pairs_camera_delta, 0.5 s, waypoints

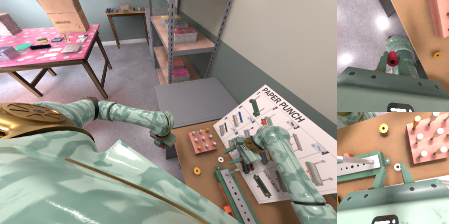R 293 223 549, -45 64 62, -24 -76 61, 40. L -23 165 565, 1 62 79, 85 42 -33, 27. Base. Camera 654, 0 -62 -79

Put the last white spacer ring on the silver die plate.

R: position x=-5 y=+34 z=+60 rotation rx=+0.9 ry=+0.7 rz=+0.1 | L: position x=+0 y=+0 z=+0 grip=-8 | base forward=+0 left=+0 turn_left=+0.0
